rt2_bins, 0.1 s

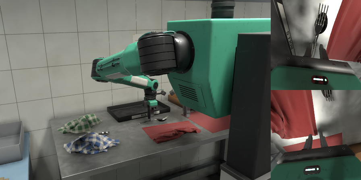R 475 -238 46, -1 0 -100, 98 -21 -1, 26. L 573 -46 32, 0 0 -100, -98 22 0, 26. Base. Camera -508 642 567, 85 -46 -27, -48 -87 -3

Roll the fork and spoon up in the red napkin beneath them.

0 128 128 128 128 128 128 195 123 134 132 128 128 130 195 128 128 128
